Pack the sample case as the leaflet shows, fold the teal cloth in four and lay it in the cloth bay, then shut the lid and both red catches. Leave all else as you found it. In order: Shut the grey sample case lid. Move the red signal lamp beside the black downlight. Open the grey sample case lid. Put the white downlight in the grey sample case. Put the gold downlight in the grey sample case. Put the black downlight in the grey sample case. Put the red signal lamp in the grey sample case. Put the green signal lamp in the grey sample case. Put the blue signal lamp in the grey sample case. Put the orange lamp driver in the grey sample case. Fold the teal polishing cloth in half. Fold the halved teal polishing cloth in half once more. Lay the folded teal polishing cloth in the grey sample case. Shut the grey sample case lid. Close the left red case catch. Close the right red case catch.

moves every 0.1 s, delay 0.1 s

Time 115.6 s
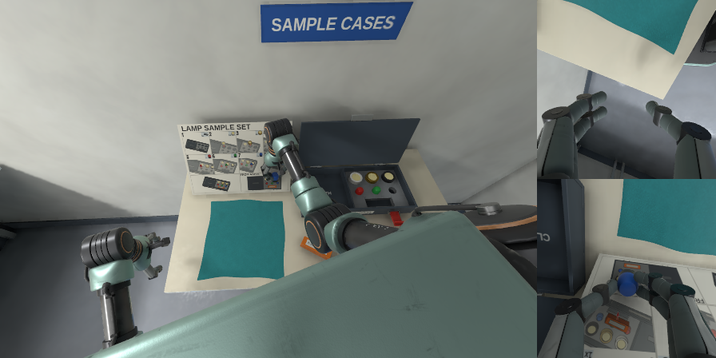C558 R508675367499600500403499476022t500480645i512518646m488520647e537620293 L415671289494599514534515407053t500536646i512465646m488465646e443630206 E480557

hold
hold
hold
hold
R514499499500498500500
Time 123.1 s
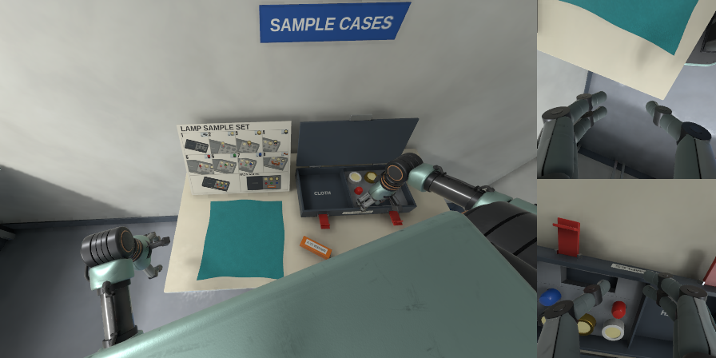C557 R594680337501600501404501471045t500468645i512531646m488531647e625587272 L414671289494599514534515407053t500536646i512465646m488465646e443630208 E480557

R457500471499519500500
R458500470499518500500
R458501471500518500500
R458501471500518500500
R457501471500518501500
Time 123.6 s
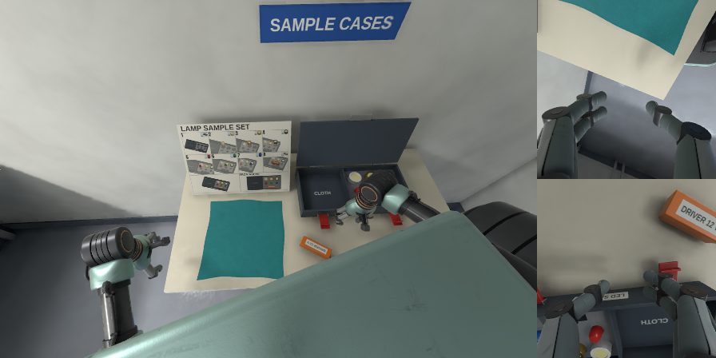C557 R572681322501600500400501506045t500468645i512531646m488531647e617602260 L414671289494599514534515407053t500536646i512465646m488465646e443630208 E480557

R458501471500518500500
R458501470500518500500
R458501471500518500500
R464506475500516500500
R474514482500511500500
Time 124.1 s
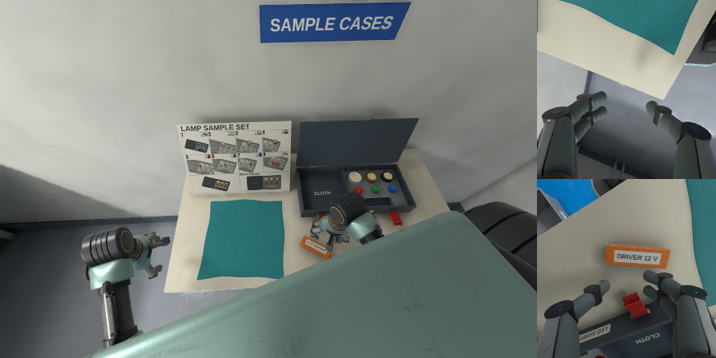C557 R549682307500600500408500538045t500468645i512531646m488531647e589620238 L415671290495599514534515407053t500536646i512465646m488465646e443630208 E480557

R486516489500506500500
R495509496
R499503499
hold
hold
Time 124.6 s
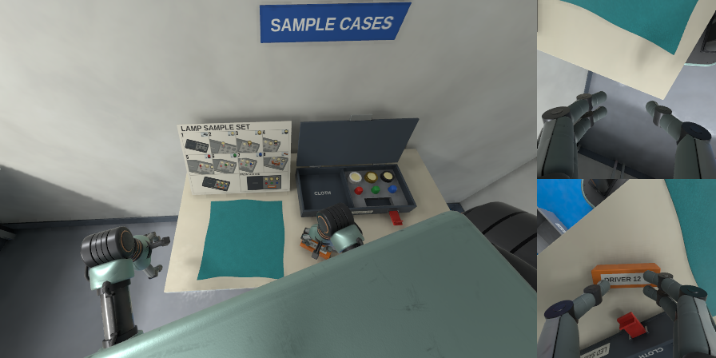C557 R544687303500600500411500546045t500468645i512531646m488531647e574623230 L415671290495599514534515407053t500536646i512465646m488465646e443630208 E480557

hold
hold
hold
R501500500
R502500500
